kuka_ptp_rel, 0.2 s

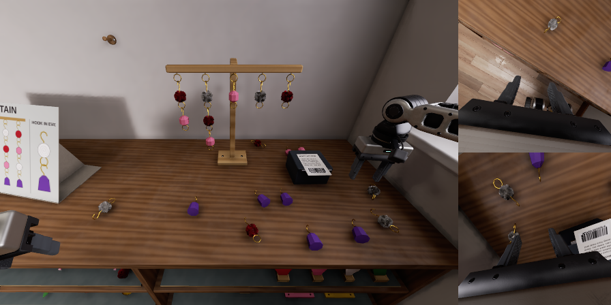R joints 116 88 -121 88 91 -84 28, 367 -545 878, 1 -1 -100, 48 88 0, 56. L joints 66 68 -60 136 71 -93 -116, 376 240 931, 34 0 -94, 0 -100 0, 56. Torso joints 357. Base. Head -19 35. Camera 123 -29 1247, 77 -27 -58, -33 -94 0

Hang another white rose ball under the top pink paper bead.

R: PTP_REL {A1 -2.97, A2 1.69, A3 -0.44, A4 -4.23, A5 -2.94, A6 7.15, A7 8.73}
